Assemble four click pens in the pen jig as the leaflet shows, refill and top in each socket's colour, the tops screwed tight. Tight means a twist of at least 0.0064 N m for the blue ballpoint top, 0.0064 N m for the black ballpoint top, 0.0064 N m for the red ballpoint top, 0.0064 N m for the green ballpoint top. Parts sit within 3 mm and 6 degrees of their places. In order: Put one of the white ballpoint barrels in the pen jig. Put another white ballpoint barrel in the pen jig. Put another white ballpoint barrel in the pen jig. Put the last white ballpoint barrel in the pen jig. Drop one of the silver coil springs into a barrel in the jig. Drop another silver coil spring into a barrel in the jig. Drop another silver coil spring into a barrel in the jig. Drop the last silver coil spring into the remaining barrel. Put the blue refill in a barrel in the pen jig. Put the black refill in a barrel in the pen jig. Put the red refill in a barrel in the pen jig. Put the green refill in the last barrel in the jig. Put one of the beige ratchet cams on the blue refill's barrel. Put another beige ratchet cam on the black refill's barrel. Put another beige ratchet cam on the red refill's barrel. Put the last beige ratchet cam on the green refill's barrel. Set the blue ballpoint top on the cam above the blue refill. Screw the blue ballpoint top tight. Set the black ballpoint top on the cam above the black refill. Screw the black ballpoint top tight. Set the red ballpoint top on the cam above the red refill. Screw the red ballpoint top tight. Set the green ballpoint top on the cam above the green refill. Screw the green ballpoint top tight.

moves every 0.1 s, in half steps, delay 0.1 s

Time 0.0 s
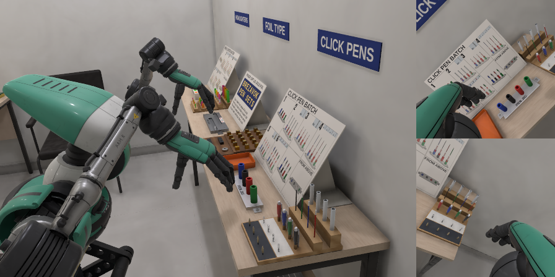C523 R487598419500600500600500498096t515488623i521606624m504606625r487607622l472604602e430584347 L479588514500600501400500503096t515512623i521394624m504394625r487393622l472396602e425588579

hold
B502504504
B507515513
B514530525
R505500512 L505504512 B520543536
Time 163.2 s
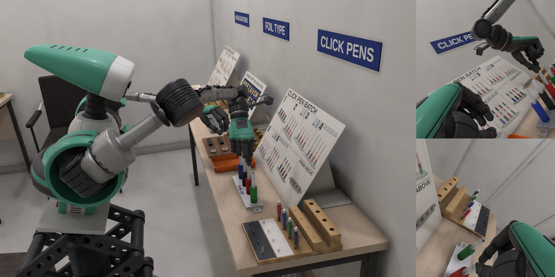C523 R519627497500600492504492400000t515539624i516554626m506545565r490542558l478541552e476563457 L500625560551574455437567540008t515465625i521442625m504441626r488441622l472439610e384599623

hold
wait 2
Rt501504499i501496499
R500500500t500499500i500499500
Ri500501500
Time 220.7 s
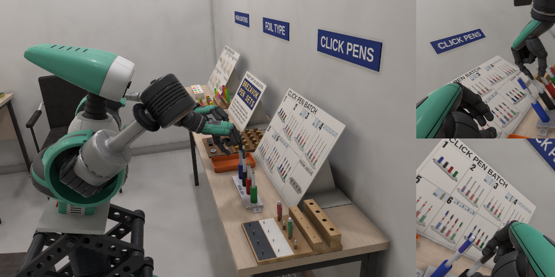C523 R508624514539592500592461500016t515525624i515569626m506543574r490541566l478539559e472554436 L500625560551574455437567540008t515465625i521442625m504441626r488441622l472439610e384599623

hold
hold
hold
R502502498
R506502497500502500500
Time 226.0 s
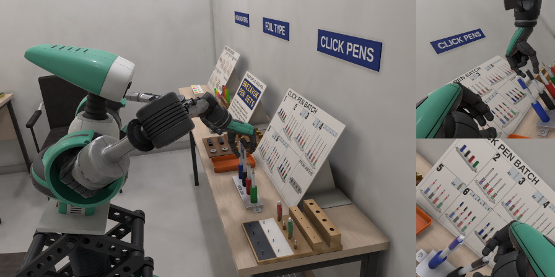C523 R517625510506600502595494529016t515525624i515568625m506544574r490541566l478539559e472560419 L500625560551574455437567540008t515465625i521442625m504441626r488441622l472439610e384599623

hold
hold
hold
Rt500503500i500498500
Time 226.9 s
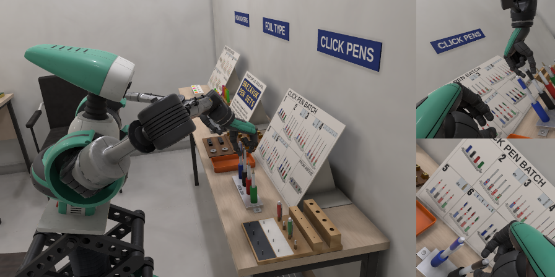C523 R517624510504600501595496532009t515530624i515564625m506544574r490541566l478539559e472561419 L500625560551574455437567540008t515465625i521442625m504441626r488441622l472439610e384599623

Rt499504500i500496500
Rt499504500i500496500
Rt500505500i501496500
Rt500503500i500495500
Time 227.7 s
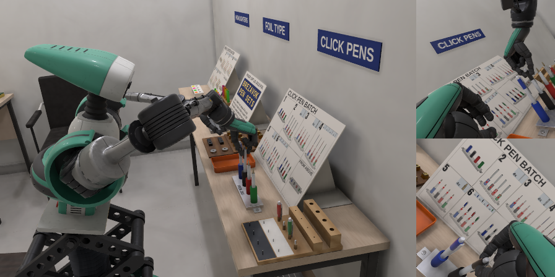C523 R517625510504600501595496532000t515537624i516557625m506544573r490541564l479539558e472561419 L500625560551574455437567540008t515465625i521442625m504441626r488441622l472439610e384599623

R498508500500500502500i502491497m500500497r500500497l501501498
R500508500t501510497i502490497m500500497l501501498
R500508500500506502500m500500497r500500497l500500498
R500508500500532500500m500500497l500500498
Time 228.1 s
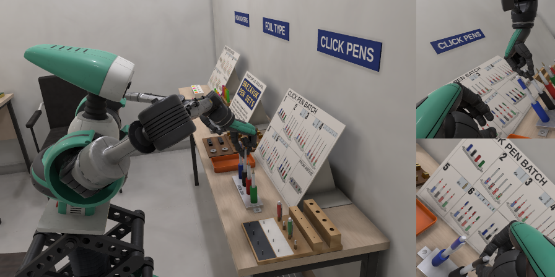C523 R517625510503600501595497532000t515538624i516557625m506544570r490541561l479540555e472561419 L500625560551574455437567540008t515465625i521442625m504441626r488441622l472439610e384599623

R500506500502562500500m500500497r500501497l500500498
R500504502502578502500
R500504502502582502500t503509497m500500497r500501497l500501498
R500506500502584500500
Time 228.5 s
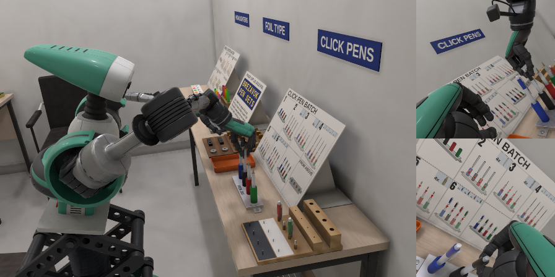C523 R517625510503600502600497499000t513538624i517557625m507544566r490541558l478541553e474559427 L500625560551574455437567540008t515465625i521442625m504441626r488441622l472439610e384599623

R500506500502584500500
R500506502502584502500t506510497i501492497m500501498r500501499l500501499
R500504502502578502500
R500504502500552500500
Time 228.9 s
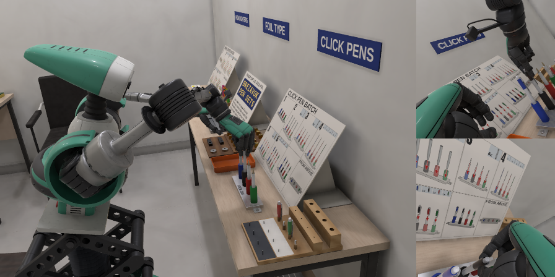C523 R517625510503600502579499439000t511538624i517556625m507545563r490542556l478542551e476560445 L500625560551574455437567540008t515465625i521442625m504441626r488441622l472439610e384599623

hold
R502504500500506500500
Rt509510497r500501500
hold
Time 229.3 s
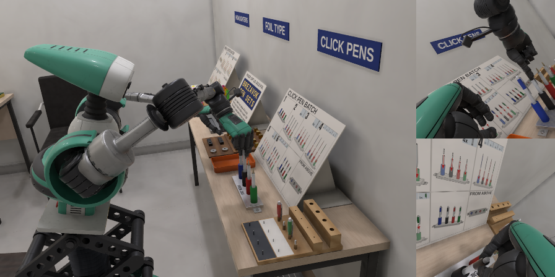C523 R517625510503600501568499427000t512538624i517556625m507545563r490542556l478542551e476560447 L500625559551574455437567540008t515465625i521442625m504441626r488441622l472439610e384599623

R502504500t504505499i500496499e496494504
Rt499500500i501500500r500499500
R502502500t498499500i500501500
Rt499499500i500502500
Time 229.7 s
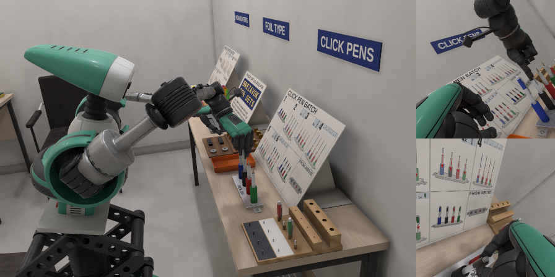C523 R517626510503600501568499427000t512536624i517557625m507545563r490543556l478542551e475559448 L500625560551574455437567540008t515465625i521442625m504441626r488441622l472439610e384599623

Rt500498500
Rt500497500i500503500
R500490500t502490500i499509500m500499504r500499504l501498502
R500472500t503486500i499514500l500499502
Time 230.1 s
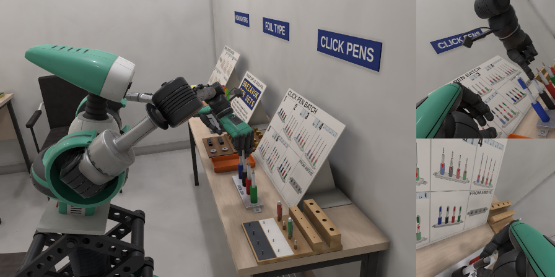C523 R517626510503600501568499427003t512534624i517559625m507545563r490542556l478542551e475559448 L500625560551574455437567540008t515465625i521442625m504441626r488441622l472439610e384599623

R503450492t503484500i499516500m500499508r500497504l500499504
R508434479r500499505l500499503
R517442456498504500500m500500506l501497504
R529468427498510502500m500500504r500501503l501498503e491486453
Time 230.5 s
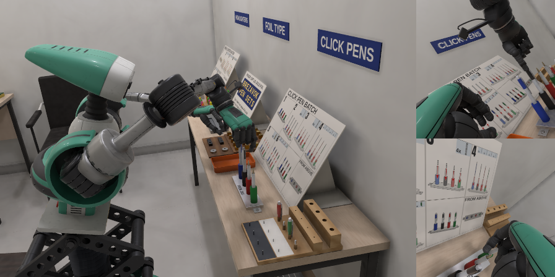C523 R518615508503600501568499427028t515517624i515577625m507544571r490540562l478540555e473556443 L500625560551574455437567540008t515465625i521442625m504441626r488441622l472439610e384599623

R535492407496514502500r500500502l501499503
R538500400496514502500r500500502
R538502398496514500500
R538500398496514500500l500501501e491504439
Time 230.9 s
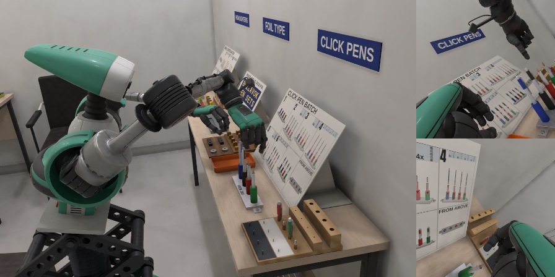C523 R524613492503600499562498422030t515516624i515577625m507544574r491540565l479538558e473556434 L500625560551574455437567540008t515465625i521442625m504441626r488441622l472439610e384599623

R536500397496514500500e490504445
R536502399496516500500e491506453
R535520407496514500500
R532546419498510500500
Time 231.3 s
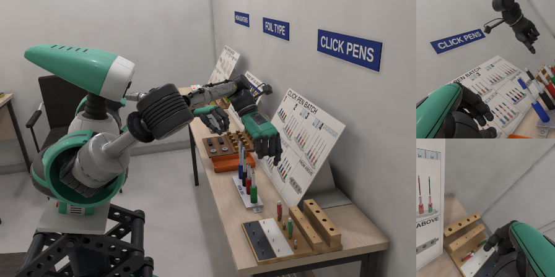C523 R532613471503600497554496416030t515516624i515577625m507544574r490540566l479539559e471557422 L500625560551574455437567540008t515465625i521442625m504441626r488441622l472439610e384599623

R521570442498506500500
R510584469498502500500
R501578490e514524500
R500560500e511514507
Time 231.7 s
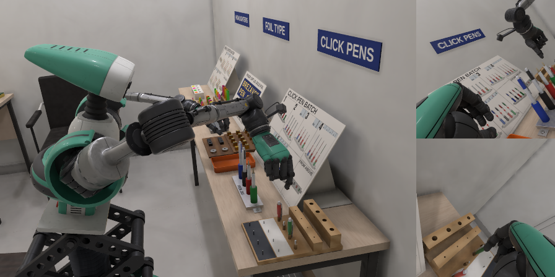C523 R537626459502600496549495413030t515516624i515577625m507544574r490540566l479539559e472563416 L500625559551574455437567540008t515465625i521442625m504441626r488441622l472439610e384599623

R500534502
R500514500
hold
hold
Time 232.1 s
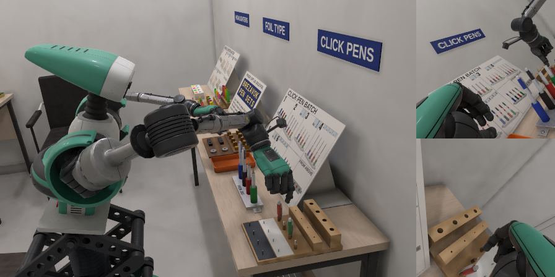C523 R537634459502600495550495413030t515516624i515577625m507544574r490540566l479539559e474565416 L500625560551574455437567540008t515465625i521442625m504441626r488441622l472439610e384599623

hold
R498514502t500503500i499498500
R498528502t500505500i499496500
R498538500t500505500i500496500
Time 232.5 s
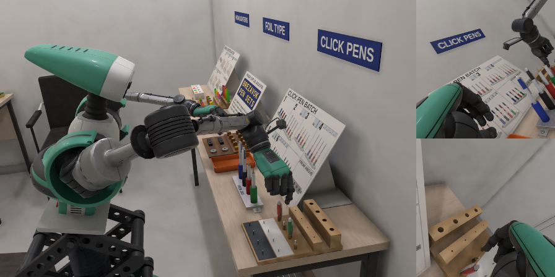C523 R537636459502600495550495413028t515517624i515576625m507544574r490540566l479539559e474565416 L500625560551574455437567540008t515465625i521442625m504441626r488441622l472439610e384599623

R498534500t500504500i500495500
R498524500t500504500i500495500
R498512500t500504500
R500504500t500504500i500496500
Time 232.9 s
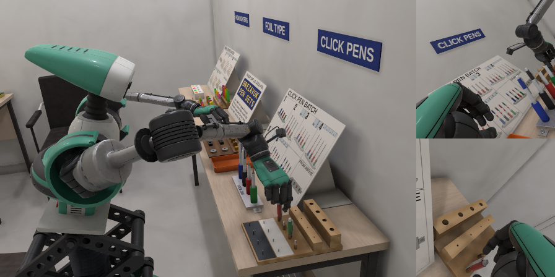C523 R536642459502600495550495413019t515523624i515570625m507544574r490540566l479539559e476568417 L500625560551574455437567540008t515465625i521442625m504441626r488441622l472439610e384599623

Rt500504500i500495500
R500500500t500504500
Rt500504500i500495500
Rt500504500i501495500
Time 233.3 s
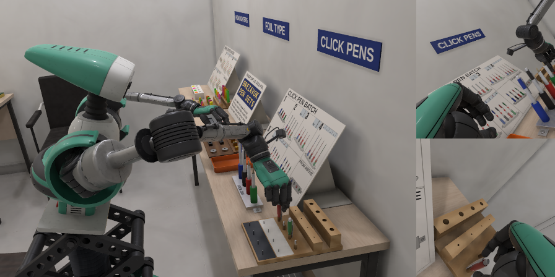C523 R536643459502600495550495413013t515527624i515566625m507544574r490540566l479539559e476568417 L500626560551574455437567540008t515465625i521442625m504441626r488441622l472439610e384599623

Rt500504500i501495500
Rt500504500i501495500
Rt500504500i500495500
Rt500505500i500495500
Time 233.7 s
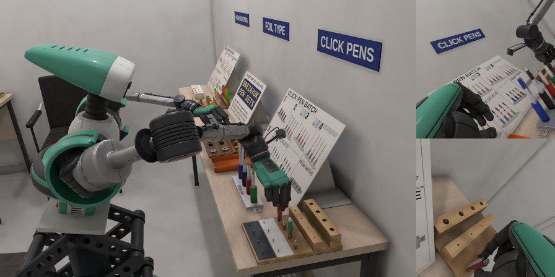C523 R536643459502600495550495413005t515532624i516560625m507544574r490540566l479539559e476568417 L500625560551574455437567540008t515465625i521442625m504441626r488441622l472439610e384599623

Rt499505500i500495500
R500494500t500501500i500498500
R500488500t500504498i501495498m500500499r500500499
R500472500500492500500t501509497i501490496m500500497r500500497l500500497
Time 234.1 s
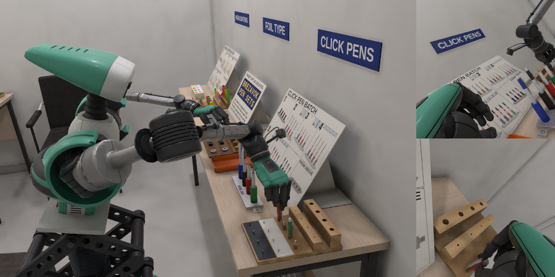C523 R536642459502600495550495413002t515534625i516557626m507544574r490540566l479539559e476568417 L500626560551574455437567540008t515465625i521442625m504441626r488441622l472439610e384599623

R500456500500480500500t501510497
R500434500500470500500t501510497i501491497m500500497r500500497l501500497e471472470
R498422500502464500500m500500497r500500497l501501498e468480460
R498412502502462500500m500500497l501501498e471490456
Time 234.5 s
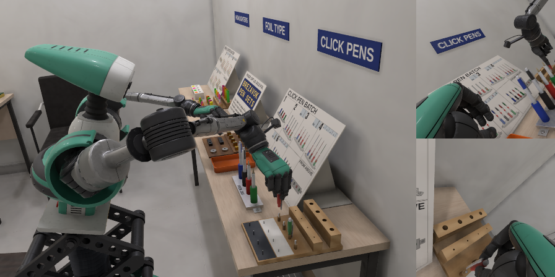C523 R537632459503600496562495422000t515535624i516556625m507544571r491540562l479539556e473565413 L500626560551574455437567540008t515465625i521442625m504441626r488441622l472439610e384599623

R495416506500462502500m500500497r500500497l500500498
R492424517500464500500m500500497l500500498
R487442527500464500500m500500497r499500497l500500498
R486458533502464500500
